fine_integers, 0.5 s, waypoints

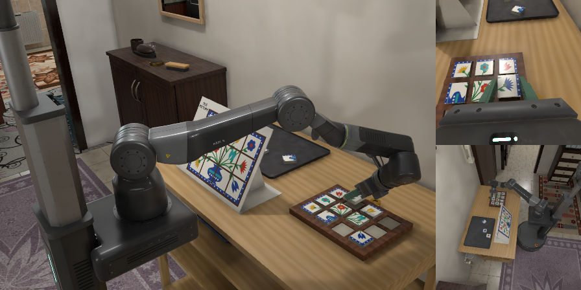R 689 -263 62, 0 71 -71, 100 1 1, 49. Base. Camera -317 -1002 854, 49 75 -45, 82 -57 -6
68949,-26264,6183,-17528,-17715,-7358,4879,0,0,0

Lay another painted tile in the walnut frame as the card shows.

68906,-26719,4313,-17574,-17704,-7341,3898,-5,82,6
